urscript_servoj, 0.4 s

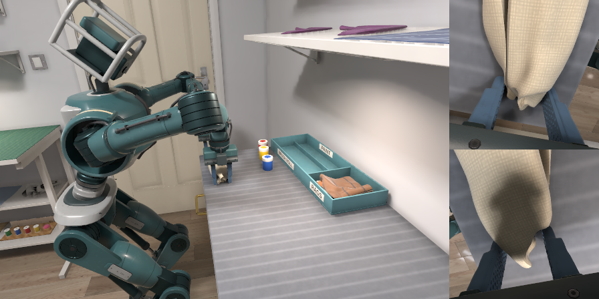R joints 111 27 -117 116 100 -67 -8, 375 -80 15, 0 1 -100, 100 0 0, 40. L joints 100 43 -105 123 92 -79 -11, 367 141 16, 0 -1 -100, -100 -1 0, 43. Torso joints 267. Base. Camera 302 -959 498, 9 92 -39, 99 -13 -7
servoj([1.9321, 0.4786, -2.0335, 2.0221, 1.7535, -1.1697, -0.1405]) # right
rq_move(162) # right
servoj([1.7431, 0.7559, -1.8277, 2.1398, 1.6012, -1.3771, -0.1966]) # left
rq_move(156) # left
set_torso([0.267])
set_base([0.000, 0.000, 0.0000])

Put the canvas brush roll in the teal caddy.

servoj([1.9434, 0.4642, -2.0461, 2.0172, 1.7644, -1.1559, -0.1394]) # right
rq_move(176) # right
servoj([1.7420, 0.7457, -1.8260, 2.1368, 1.6017, -1.3775, -0.1886]) # left
rq_move(172) # left
